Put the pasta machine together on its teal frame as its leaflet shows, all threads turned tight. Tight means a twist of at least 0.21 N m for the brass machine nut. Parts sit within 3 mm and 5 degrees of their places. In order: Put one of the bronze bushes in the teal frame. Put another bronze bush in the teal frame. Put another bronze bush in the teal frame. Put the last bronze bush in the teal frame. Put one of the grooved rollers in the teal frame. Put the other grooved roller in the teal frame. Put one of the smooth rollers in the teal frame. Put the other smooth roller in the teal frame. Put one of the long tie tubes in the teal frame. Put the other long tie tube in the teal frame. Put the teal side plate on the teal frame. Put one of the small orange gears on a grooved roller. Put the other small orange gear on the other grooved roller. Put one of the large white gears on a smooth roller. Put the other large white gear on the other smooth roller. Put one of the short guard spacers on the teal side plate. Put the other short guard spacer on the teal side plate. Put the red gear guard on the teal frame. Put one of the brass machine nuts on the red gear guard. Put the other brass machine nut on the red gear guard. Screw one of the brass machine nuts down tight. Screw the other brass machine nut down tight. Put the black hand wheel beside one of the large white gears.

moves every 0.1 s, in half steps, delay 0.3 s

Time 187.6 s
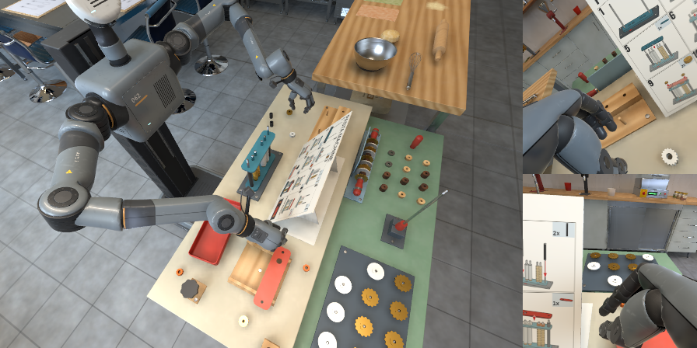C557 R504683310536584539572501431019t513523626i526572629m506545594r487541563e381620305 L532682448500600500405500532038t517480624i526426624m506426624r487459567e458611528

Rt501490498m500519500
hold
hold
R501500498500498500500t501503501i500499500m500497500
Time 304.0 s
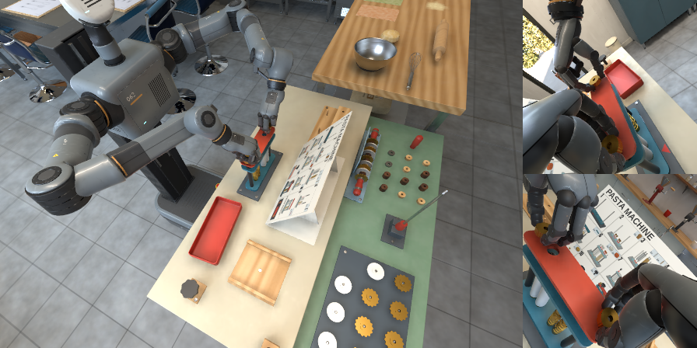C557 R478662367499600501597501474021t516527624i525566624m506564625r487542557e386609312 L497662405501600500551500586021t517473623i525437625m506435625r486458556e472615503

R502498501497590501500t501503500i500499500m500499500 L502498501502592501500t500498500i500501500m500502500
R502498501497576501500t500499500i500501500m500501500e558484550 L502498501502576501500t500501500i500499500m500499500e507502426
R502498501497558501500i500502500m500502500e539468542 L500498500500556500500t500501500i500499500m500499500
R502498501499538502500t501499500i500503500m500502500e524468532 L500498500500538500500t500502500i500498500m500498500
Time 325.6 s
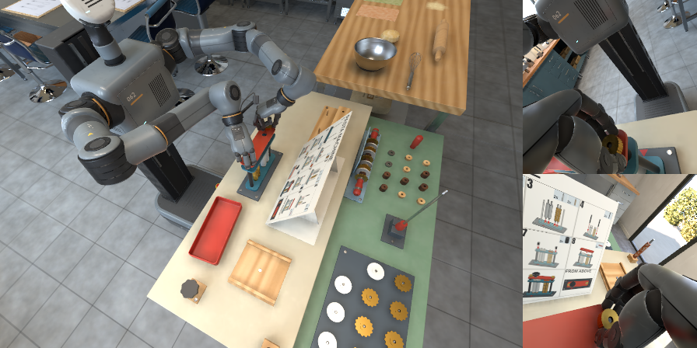C557 R479663367500600501527501404026t516525624i525567624m506567625r487542556e408604327 L497663405500600499600500501026t518476624i525434625m506433625r487458557e478619477

Rt500496500r500498506 Lt500502499i500495500m500496499r500502506
Rm500501499r500500506 L500500500r500501505
R500500500500492500500r500500504 L500500500500492500500r500500504
R498500499500478500500r500500503 L500502500500478500500
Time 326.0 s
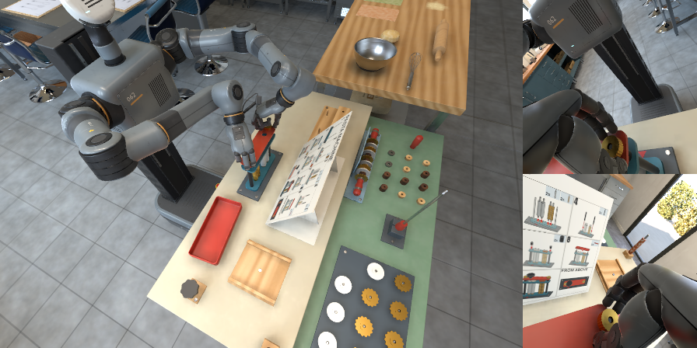C557 R479663367499600501525501403036t517520624i526572625m506573625r487540562e408603328 L497662405500600500600500499036t517480624i526428625m506427625r487460562e478619476

R498500499500460500500 L500502500500460500500
R499500502500438500500t500501500r500500501 L498500499500438500500r500500501
R499500502500420500500e441500455 L497498501499420502500e490490577
R497500501501406498500 L497498501497406501500
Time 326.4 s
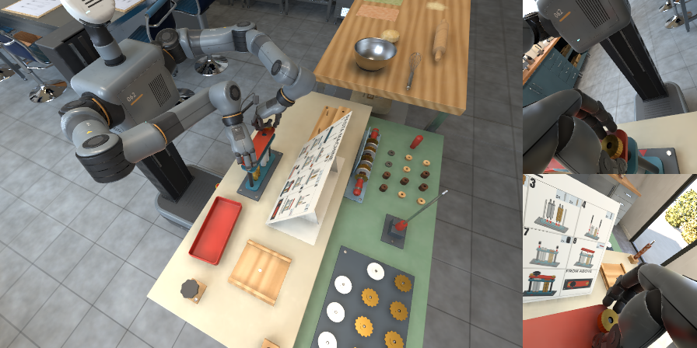C557 R479663367499600501541501409037t517519624i526573625m506573624r487540566e405603325 L497663405500600501599500516037t517480623i526427625m506427624r487460566e478619480

R496500500503396499500t499501500 L499500502498396499500
R496500500502394501500e422506459 L498500499500394500500e467472591
R498500499502398501500 L499500497499396502500
R497500501503402499500 L500500500497402501500
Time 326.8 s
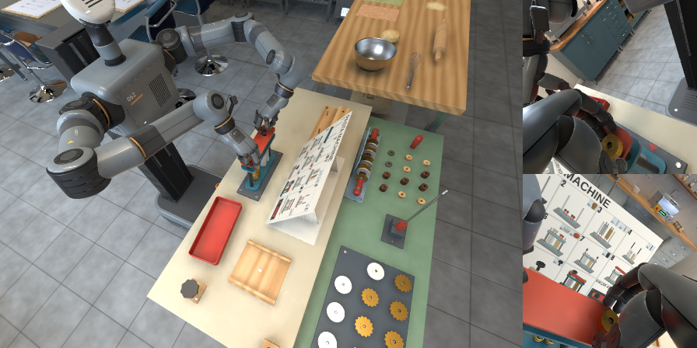C557 R478663367499600500590501455037t517520624i526573625m506573624r487540567e390604315 L497663405500600501566499575036t517480623i526427624m506427624r487460567e474617498

R497500505503406499500i499494499 L499500502498408499500
R493500507503412499500i499489499e489496498 L497498501498414499500
R490500512503414502500t501500500i499484498e509508501 L497498501498418499500t500500501m500500501
R484500521503412502500i498480498e529544500 L495498504498418499500
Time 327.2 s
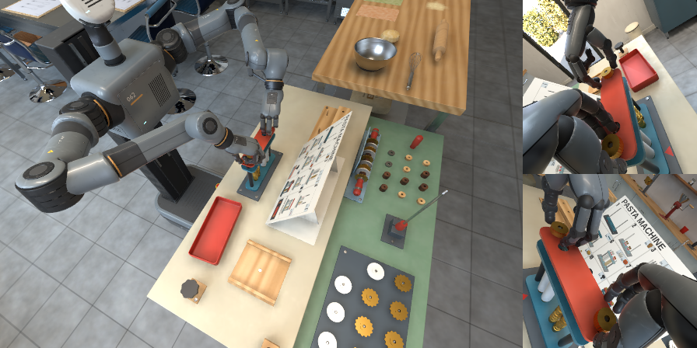C557 R479662365499600499596501527042t516520624i527584625m506573624r487540567e380605311 L497663404500600501497499600036t517480623i526427624m506427624r487460567e467610512

R476500530502404504500i498477497e539564502 L491498506501412498500
R464500536504394505500i498475496 L488498507501406498500t500498500
R452500541503384507500i498473495 L486498507500400496500i500498501
R436500540501376510500t500503500i500496499m500496500 L477496509500396496500t503496500i500503501m500505500e537506429
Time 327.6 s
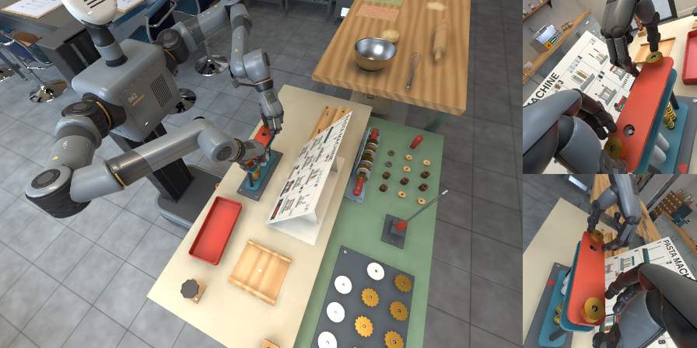C557 R484662361502600498565500576042t517520624i527585625m506573624r487540567e384612311 L499663403498600500438499578038t516482624i526429624m506427625r487460567e466608513

R464486508498510496500t500497500i500496499m500502500 L465486510498526496500t504495500i500505500m500506500 B500500500
R487482487499562487500i501508502m500506502 L458484506t507496500i499506499m500506499
Ri500504501m500506501 Li499507500m500506500
Rm500502500 Lt501501500m500505500
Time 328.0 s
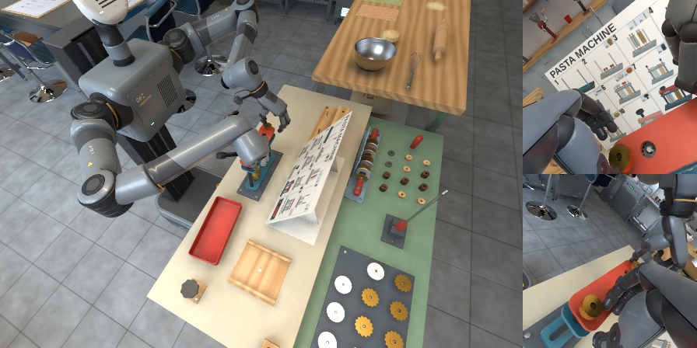C557 R486662364503600499528500596033t517521624i526571623m506571624r487540567e390615313 L501663404495600501411496546040t513486624i526430625m506430625r487460567e467607510

Lt500496500i500504499m500507498
R536520488 L530526486t500492499i500503498m500513495r500500498
Lt501490499i500500499m500510496r500500497
Lt501490499i500496502m500506498r500500497
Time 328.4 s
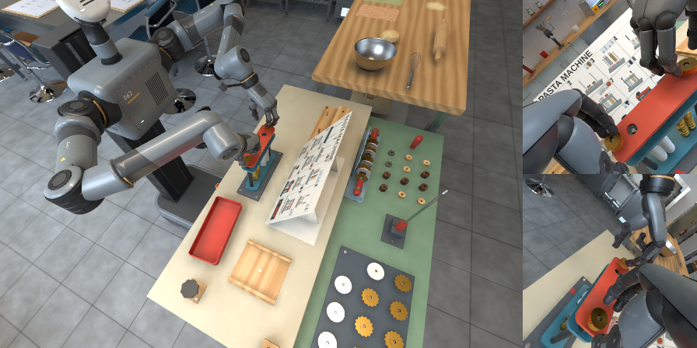C557 R481659365507600499537499593041t517518624i526575624m506576624r487540567e390616313 L495658406501600499419501559037t517485624i525436625m506427627r487460567e467608512

R492494505 Lt501492499i501494504m500505499r500500497
Lt500492499i500497502m500505499r500500497
Lt500493499i500501501m500506499r500500497
Lt500494499r500499498
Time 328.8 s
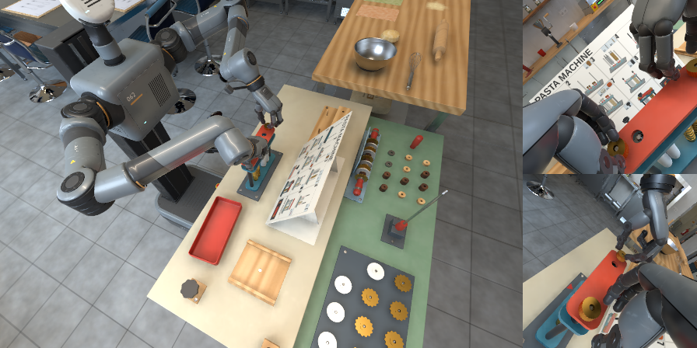C557 R484660364506600499537499593041t517518624i526575624m506576624r487540567e392616313 L497659405500600499419501559018t518473623i525441622m506437624r487460563e467608511

L500516504503500502500i500499501m500504499r500499498
Lt500495498m500504498r500499498
Lt500495498i500499500r500499498
R501500498 Lt501494498i500501500m500506497r500499498
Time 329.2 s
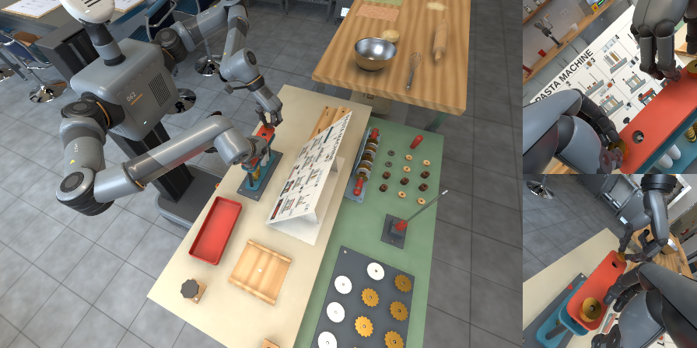C557 R484661364506600499537499593041t517518624i526575624m506576624r487540567e392616313 L498659404500600498419501559009t518468622i524444622m506440624r487459560e467608511

Lt501493498
Lr500499499
R492500505501496503500 Lt500496499i500497501m500503498r500500501
R483500508501490506500 Lt500504501i501490502m500495500r500501505
R476502511500486507500 Lt499511502i501484503m500489501
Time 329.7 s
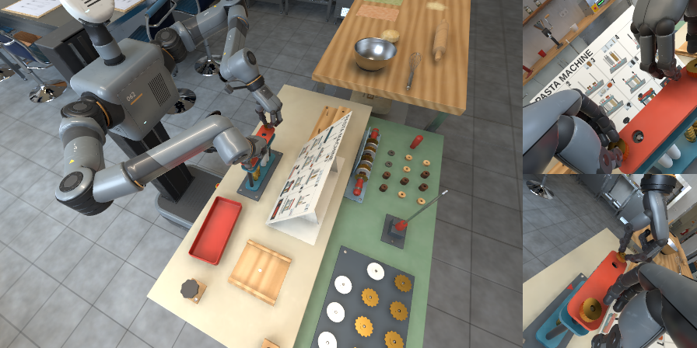C557 R484660364506600499537499593041t517518624i526575624m506576624r487540567e392616313 L498659404500600499419501559009t518467621i524444622m506440623r487458558e467608511

R475504513502482508500t500502500i500499500m500499500 Lt499513502i502483503m500488501r500501506
R483504508501480506500t500503500 L502514501503496502500t499513502i502481504m500492501r500501505
R496504502501476503500t500509499i500497500m500497500r500500498 L503516499503490502500t500505501i502480504
R502506497501474503500t500501500i500501500m500500501r500501500e521504511 L504518498503482502500t500501500i502480503
